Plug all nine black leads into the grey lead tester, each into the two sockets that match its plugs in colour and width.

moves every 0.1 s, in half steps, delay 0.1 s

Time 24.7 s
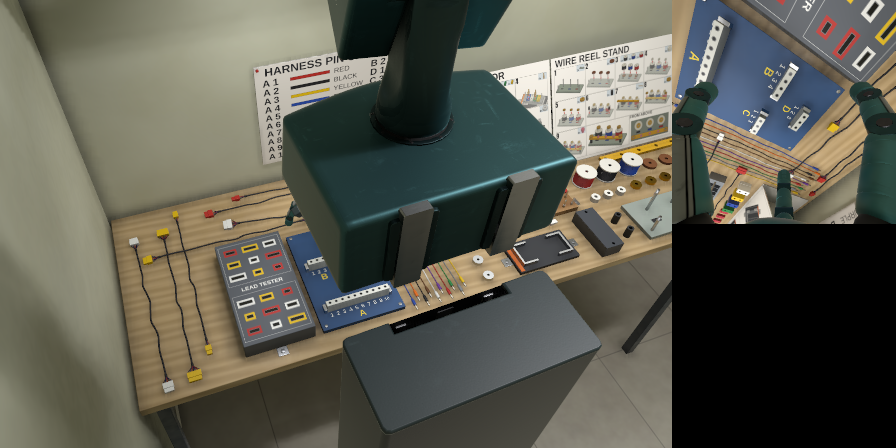C548 R493753472500600500463500593148t500416653i573542653m427542653e495671428

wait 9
R496502499
R478514496507508495500t500506500i495497500m505497500
R455528488516516489500t500512500i490494500m510494500
R430540473523524484500t500511500i490494500m510494500
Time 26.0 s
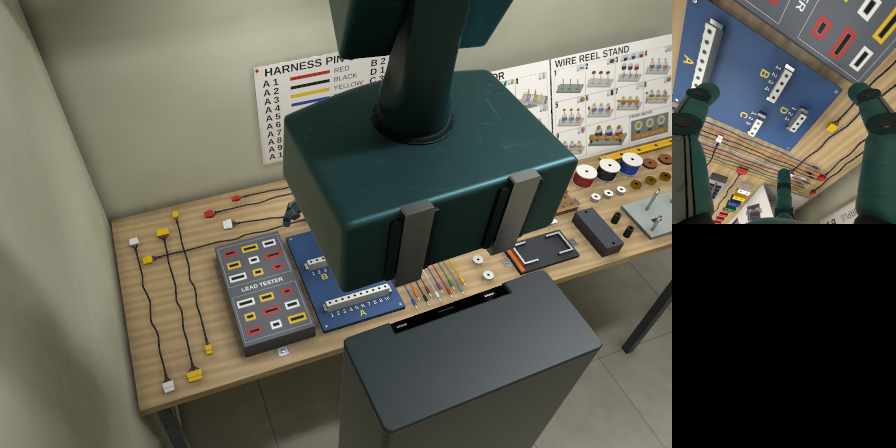C548 R490755472502600504467497594143t500420653i569540653m431540653e494673427

R414540460529530485500t500508500i491495500m509495500
R411534443533532488500t500506500i491495500m509495500
R418522426532532494500t500505500i491495500m509495500
R428510414529530499500t500506500i491495500m509495500
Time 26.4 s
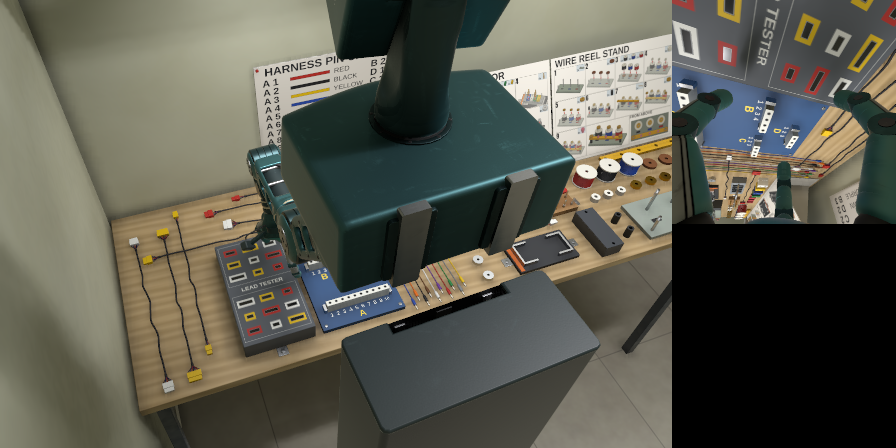C548 R472763462516596523487479597116t500432653i557533653m443533653e486688410

R440502408524526504500t500507500i491495500m509495500
R447498403519522508500t500508500i490494500m510494500
R454492398515518509500t500508500i490494500m510494500
R460488395508514510500t500508499i490494497m510494497
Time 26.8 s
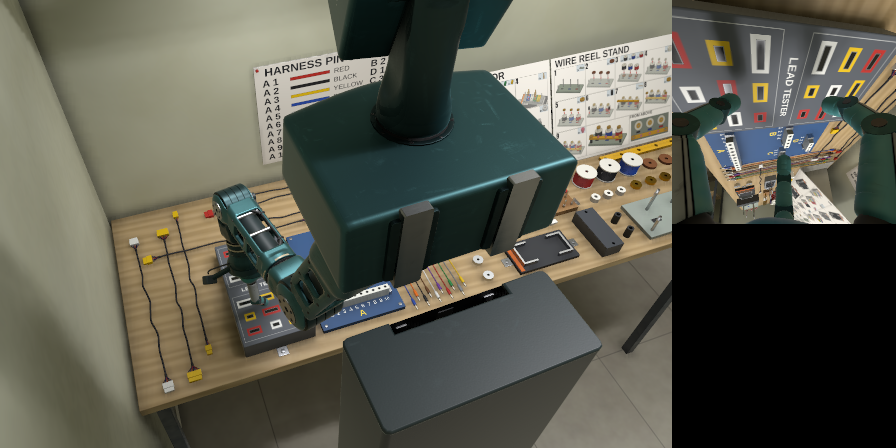C548 R459763442519591536506463593093t500441653i545526653m455526653e487701387

R466486396506510511500t500508500i490494492m510494492
R472482395504508511500t500508500i490494488m510494488
R477480394500504512500t500510497i490494487m510494487
R479478394497502514500t500512491i496498493m504498493
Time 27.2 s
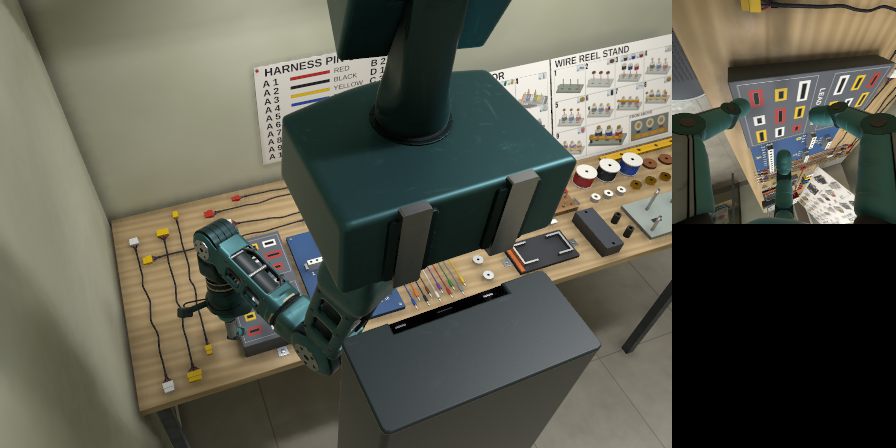C548 R452759419515591539516459590064t500451653i531518643m469518643e493706370

R483476395497502514500t500511489i497498496m503498496
R485474396496500513500t500512488
R485472396493498515500t500511496i494497496m506497496
R487470396491496517500t500498502i499499500m501499500
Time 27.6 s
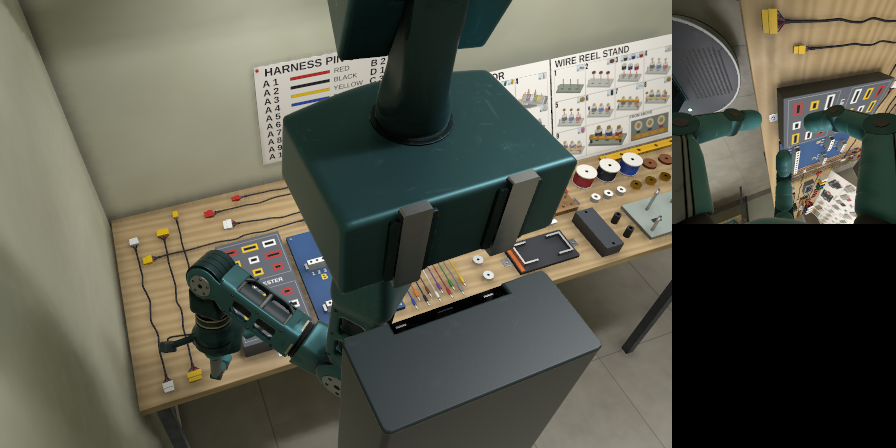C548 R447754395505593537520463591046t500468639i527515637m473515637e503708360

R490468397489494516500t500498499
R492466397487494518500t500500496
R492464397485492518500t500504497i495497498m505497498
R494462397483492517500t500509495i487493492m513493492
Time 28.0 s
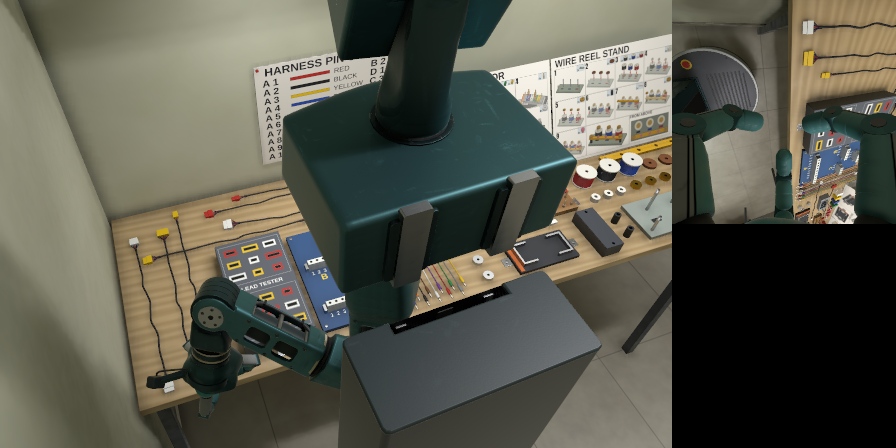C548 R445746372492595529520473594044t500468638i525515637m475515637e513708357

R495462404483492517500t500499499i500500499m500500499
R497470428485494514500t500498500i506503503m494503503
R498482455488496508500
R498492479
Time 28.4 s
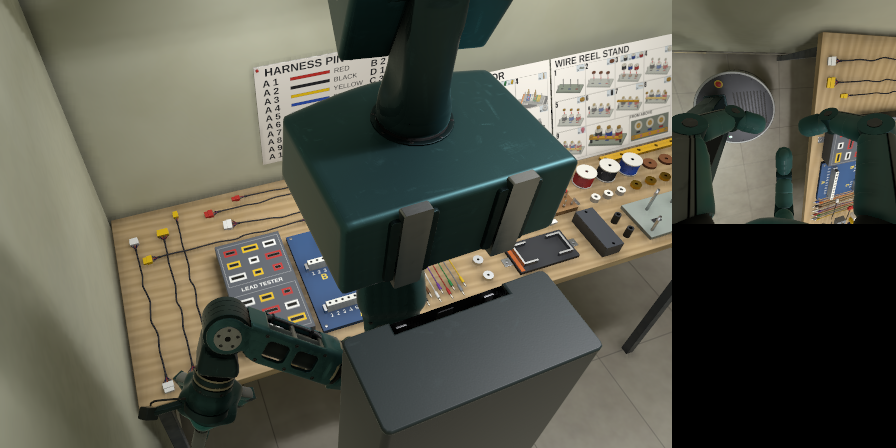C548 R444739354481596518518485597040t500470636i523514636m477514636e519707358

hold
hold
hold
hold
